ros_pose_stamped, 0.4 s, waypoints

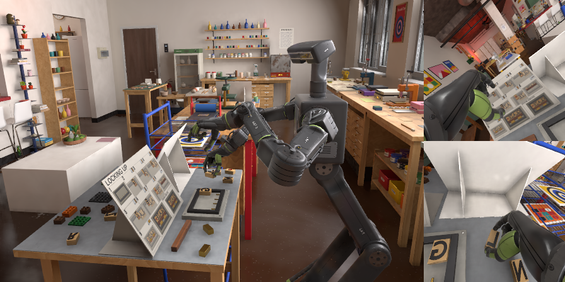R 487 -147 79, 23 32 -92, 86 -51 4, 29, tips 15 16 124, 15 76 125, 6 45 62, -10 42 56, -22 41 51. L 471 199 322, 49 -4 -87, -87 8 -49, 37, tips 15 -11 124, 15 -82 126, 6 -43 74, -10 -40 66, -21 -39 59. Base. Camera 229 1373 657, 15 -95 -26, -99 -15 -2
right_pose: {position: {x: 0.4872, y: -0.1468, z: 0.0794}, orientation: {x: -0.849, y: -0.489, z: -0.181, w: 0.081}}
right_gripper: {position: 0.0288}
right_thumb: {thumb_x: 0.0152, thumb_y: 0.0165, thumb_z: 0.1242}
right_index: {index_x: 0.0147, index_y: 0.0759, index_z: 0.1253}
right_middle: {middle_x: 0.0064, middle_y: 0.0447, middle_z: 0.0623}
right_ring: {ring_x: -0.0105, ring_y: 0.0424, ring_z: 0.0559}
right_little: {little_x: -0.0218, little_y: 0.0414, little_z: 0.0512}
left_pose: {position: {x: 0.4712, y: 0.1993, z: 0.3220}, orientation: {x: -0.653, y: 0.714, z: -0.184, w: 0.174}}
left_gripper: {position: 0.0365}
left_thumb: {thumb_x: 0.0150, thumb_y: -0.0111, thumb_z: 0.1245}
left_index: {index_x: 0.0151, index_y: -0.0820, index_z: 0.1256}
left_middle: {middle_x: 0.0063, middle_y: -0.0432, middle_z: 0.0739}
left_ring: {ring_x: -0.0097, ring_y: -0.0399, ring_z: 0.0657}
left_little: {little_x: -0.0210, little_y: -0.0390, little_z: 0.0594}
base: {forward: 0.0000, left: 0.0000, turn_left: 0.000}

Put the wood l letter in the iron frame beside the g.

right_pose: {position: {x: 0.4786, y: -0.0301, z: 0.0837}, orientation: {x: -0.742, y: -0.640, z: -0.161, w: 0.114}}
right_gripper: {position: 0.0133}
right_thumb: {thumb_x: 0.0163, thumb_y: 0.0341, thumb_z: 0.1211}
right_index: {index_x: 0.0170, index_y: 0.0585, index_z: 0.1221}
right_middle: {middle_x: 0.0064, middle_y: 0.0447, middle_z: 0.0622}
right_ring: {ring_x: -0.0103, ring_y: 0.0424, ring_z: 0.0558}
right_little: {little_x: -0.0214, little_y: 0.0413, little_z: 0.0512}
left_pose: {position: {x: 0.4718, y: 0.2004, z: 0.3220}, orientation: {x: -0.653, y: 0.714, z: -0.185, w: 0.174}}
left_gripper: {position: 0.0369}
left_thumb: {thumb_x: 0.0151, thumb_y: -0.0110, thumb_z: 0.1245}
left_index: {index_x: 0.0149, index_y: -0.0825, index_z: 0.1256}
left_middle: {middle_x: 0.0063, middle_y: -0.0436, middle_z: 0.0734}
left_ring: {ring_x: -0.0098, ring_y: -0.0408, ring_z: 0.0651}
left_little: {little_x: -0.0208, little_y: -0.0389, little_z: 0.0594}
